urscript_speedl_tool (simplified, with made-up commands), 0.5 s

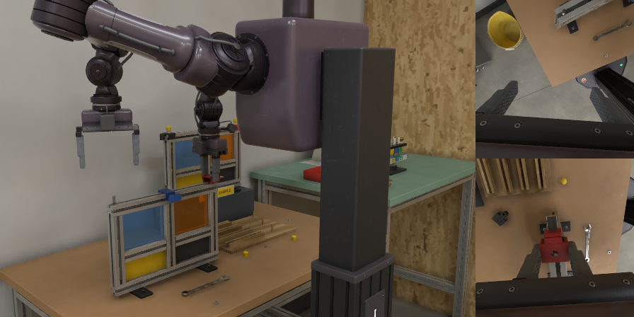R -86 349 1535, 1 100 -1, 70 -1 -72, 38. L -301 228 1174, 0 100 0, 97 0 26, 110. Base. Camera 1344, 0 19 98, 100 1 0

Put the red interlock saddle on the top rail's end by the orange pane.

right: speedl(in_tool([-0.004, 0.004, 0.000, 0.00, 0.00, 0.00]), a=5)
right: rq_move(255)
left: speedl(in_tool([0.001, 0.000, 0.000, 0.00, 0.00, 0.00]), a=5)
left: rq_move(0)
set_base([0.000, 0.000, 0.000])
